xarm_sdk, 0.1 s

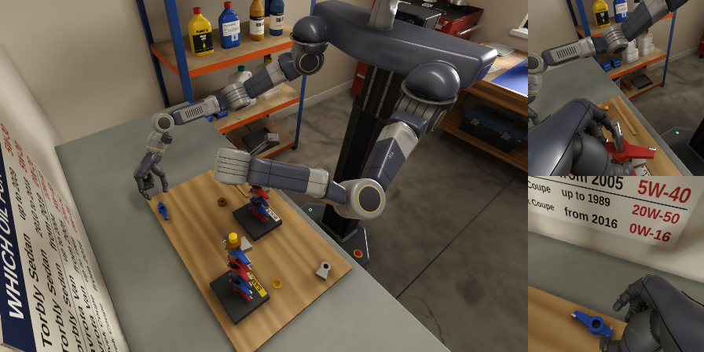R 691 -252 75, 0 47 -88, 100 0 0, 24, tips 15 19 124, 15 74 125, 6 43 74, -10 40 66, -22 40 59. L 462 6 236, -46 8 -88, 17 99 0, 25, tips 15 -19 125, 15 -75 126, 7 -44 74, -10 -41 64, -22 -40 58. Base. Camera 792 462 808, -43 -55 -72, -79 61 1
right.set_servo_cartesian([691.2, -252.1, 75.0, -179.8, -28.0, 89.9])
right.set_gripper_position(216)
right.move_thumb(15.0, 19.5, 124.2)
right.move_index(15.2, 74.3, 125.4)
right.move_middle(6.1, 43.4, 74.1)
right.move_ring(-10.2, 40.5, 66.0)
right.move_little(-21.8, 39.5, 59.4)
left.set_servo_cartesian([461.6, 6.0, 236.1, -179.9, -27.8, 170.3])
left.set_gripper_position(225)
left.move_thumb(15.2, -18.7, 124.8)
left.move_index(15.3, -74.6, 125.9)
left.move_middle(6.6, -43.8, 73.9)
left.move_ring(-10.2, -40.7, 64.1)
left.move_little(-22.0, -39.7, 58.2)
base.move(0.0, 0.0, 0.0)

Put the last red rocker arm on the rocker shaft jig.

right.set_gripper_position(217)
right.move_thumb(15.2, 19.8, 124.2)
right.move_index(15.1, 74.2, 125.3)
right.move_middle(5.8, 44.0, 73.3)
right.move_little(-21.5, 39.6, 59.5)
left.set_servo_cartesian([461.9, 5.5, 245.6, -179.9, -27.8, 174.3])
left.set_gripper_position(229)
left.move_thumb(15.0, -18.9, 124.8)
left.move_middle(6.6, -43.8, 74.2)
left.move_ring(-10.2, -40.7, 65.7)
left.move_little(-21.0, -39.7, 59.0)
base.move(0.0, 0.1, 0.0)
